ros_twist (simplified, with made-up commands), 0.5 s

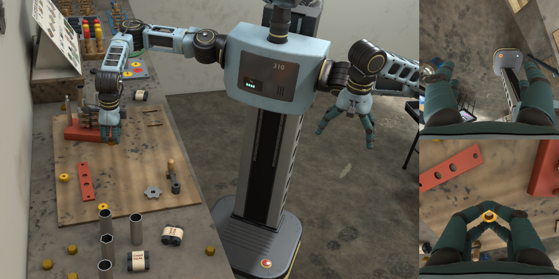R 403 -423 111, 1 0 -100, -94 -35 -1, 0, tips 19 -3 130, 19 4 131, -19 3 129, -19 -3 129. L 376 293 364, 0 0 -100, 0 -100 0, 112, tips 19 66 131, 19 -66 131, -19 -66 131, -19 66 131. Base. Camera 1447 324 1051, -75 -29 -59, -40 92 6

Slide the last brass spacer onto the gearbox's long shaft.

right_twist: {linear: {x: -0.124, y: -0.147, z: 0.140}, angular: {x: 0.01, y: 0.01, z: -0.02}}
right_gripper: {position: 0.000}
right_thumb: {thumb_x: 0.000, thumb_y: 0.000, thumb_z: 0.000}
right_index: {index_x: 0.000, index_y: 0.000, index_z: 0.000}
right_middle: {middle_x: 0.000, middle_y: 0.000, middle_z: 0.000}
right_ring: {ring_x: 0.000, ring_y: 0.000, ring_z: 0.000}
left_twist: {linear: {x: 0.000, y: 0.000, z: 0.000}, angular: {x: 0.00, y: 0.00, z: 0.00}}
left_gripper: {position: 0.112}
left_thumb: {thumb_x: 0.000, thumb_y: 0.000, thumb_z: 0.000}
left_index: {index_x: 0.000, index_y: 0.000, index_z: 0.000}
left_middle: {middle_x: 0.000, middle_y: 0.000, middle_z: 0.000}
left_ring: {ring_x: 0.000, ring_y: 0.000, ring_z: 0.000}
cmd_vel: {linear: {x: 0.000, y: 0.000}, angular: {z: 0.000}}
